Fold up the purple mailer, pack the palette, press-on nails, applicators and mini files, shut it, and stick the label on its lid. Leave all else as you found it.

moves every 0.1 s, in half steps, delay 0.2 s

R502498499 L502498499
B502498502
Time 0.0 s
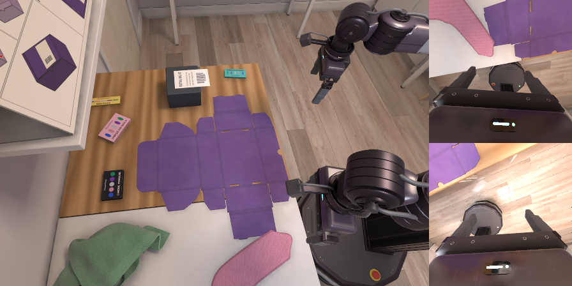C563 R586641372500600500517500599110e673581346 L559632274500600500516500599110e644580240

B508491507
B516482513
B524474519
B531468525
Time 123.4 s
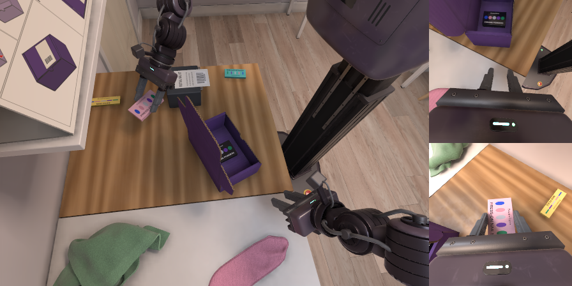C563 R457647356458575449424502565056e512571459 L548647285465582546586508551030e640561241

R595480528505526497500
R595484528506528494500
R594486515506528494500
R591488496504524495500e505534488
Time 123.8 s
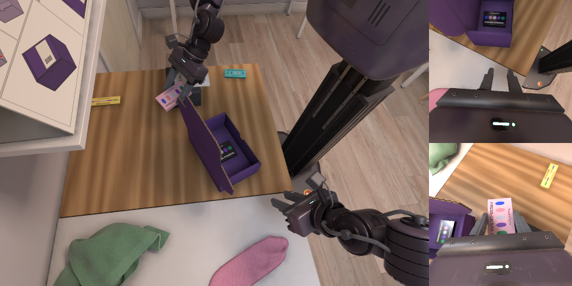C563 R478642362451578461439501579056e516565465 L548647285465582546586508551030e640561241

R574492476504514498500e493546474
R552494461e482548462
R544496451500500500500e463544445
R544498438
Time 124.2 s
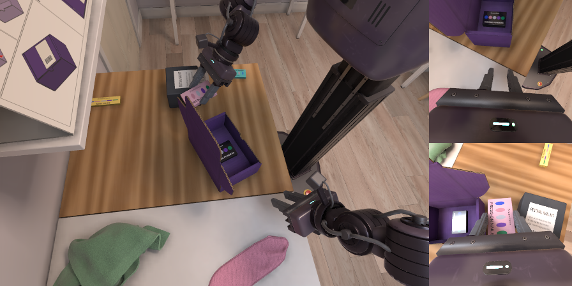C563 R496640359449581471451500587056e517570463 L548647285465582546586508551030e640561241

R543498424
R546498416
R548496413
R550496412
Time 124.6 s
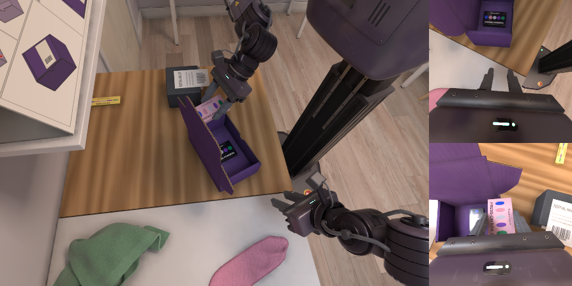C563 R504640344448581471451500587056e504578446 L548647285465582546586508551030e640561242

R548500417
R532526446
R514558479
R503574496
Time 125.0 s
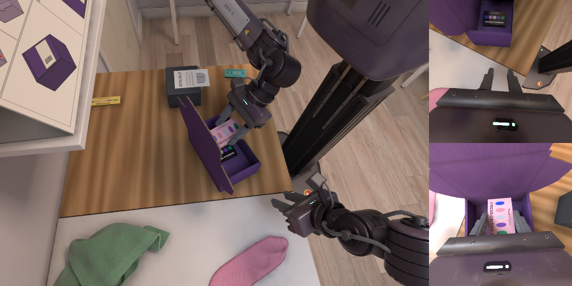C563 R514640325448581471451500587056e500589421 L548647285465582546586508551030e640561241

R502574499
R504560500
R503544501
R502530504
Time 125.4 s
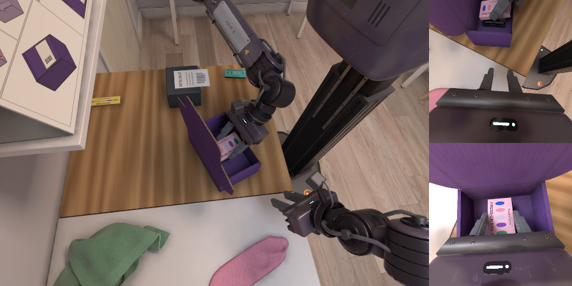C563 R515656323448581471451500587056e501591415 L548647285465582546586508551030e640561241

R502518504500500500514
R502508504
hold
hold
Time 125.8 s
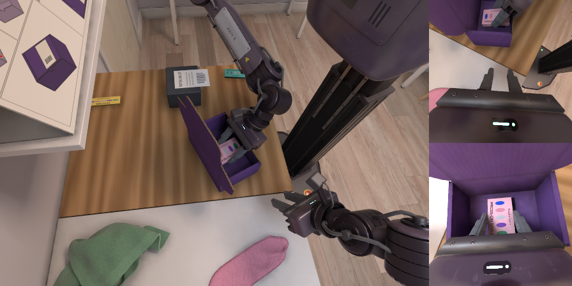C563 R515662323448581471451500587057e502592414 L548647285465582546586508551030e640561241

hold
hold
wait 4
R503476505
R506452506
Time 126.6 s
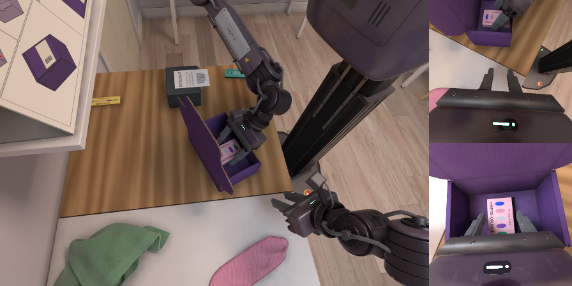C563 R515662323448581471451500587070e502593414 L548647285465582546586508551030e640561241

R505436509
R505434513
R504452512
R503476505
